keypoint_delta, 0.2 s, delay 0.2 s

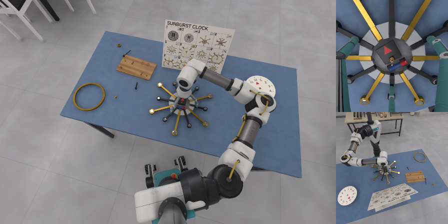R 87 911 417, 0 100 1, 27 1 -96, 175, tips 0 -97 200, 86 50 198, -87 49 198. Base. Camera 1754, 0 93 36, 100 0 0

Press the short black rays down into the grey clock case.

R501473502467501484534497510t500499499i495497502m506498503 B500500500
